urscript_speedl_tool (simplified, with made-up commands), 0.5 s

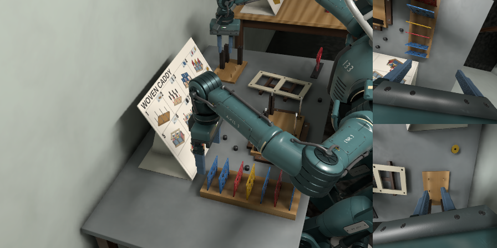R 93 816 1444, -1 100 0, -98 -1 21, 30. L 3 738 771, 0 100 0, -36 0 -93, 110. Base. Camera 954, -5 63 77, 100 8 0

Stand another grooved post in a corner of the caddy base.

right: speedl(in_tool([-0.105, 0.042, 0.028, 0.00, 0.00, 0.35]), a=5)
right: rq_move(186)
left: speedl(in_tool([0.000, 0.000, 0.000, 0.00, 0.00, 0.00]), a=5)
left: rq_move(0)
set_base([0.000, 0.000, 0.000])
